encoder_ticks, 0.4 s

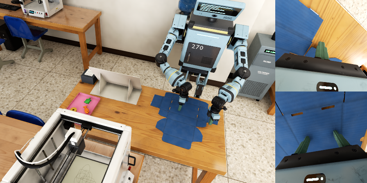R joints 68 17 -86 73 64 -78 -31, 469 -81 15, 0 -1 -100, -100 1 0, 80. L joints 74 13 -85 47 67 -69 -36, 594 163 33, 14 4 -99, 95 29 14, 0. Torso joints 516. Base. Camera 1653 -191 1219, -71 -16 -69, -27 96 6
2824,2238,1072,2882,2774,1155,1699,80,2893,2199,1081,2581,2807,1260,1641,0,516,0,0,2048

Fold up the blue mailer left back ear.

2818,2231,1066,2866,2772,1164,1687,80,2884,2177,1084,2535,2805,1279,1620,0,516,0,0,2048
